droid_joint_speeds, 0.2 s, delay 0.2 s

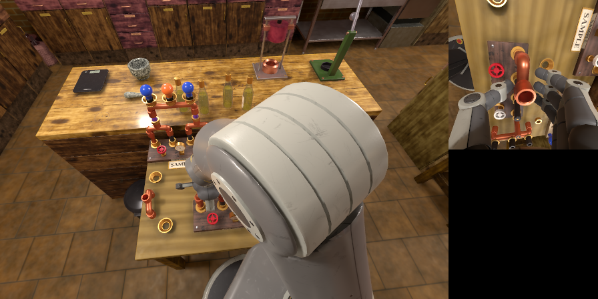R joints -83 25 -15 129 0 23 21, 234 409 178, 12 9 -99, 77 62 15, 41, tips 0 -33 175, 30 31 178, 0 32 178, -30 31 178. Torso joints 844. Base. Head 32 55. Camera 1 195 922, 48 30 -82, 53 -85 0

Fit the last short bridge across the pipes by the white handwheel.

[-0.41, -0.19, -0.34, -0.21, -0.28, 0.62, 0.64, 0.71, 0.000, 0.000, 0.000, 0.000, 0.000, 0.000, 0.000, 0.000, 0.000, 0.000, 0.000, 0.000, 0.000, 0.000, 0.000, 0.00, 0.00, 0.00]
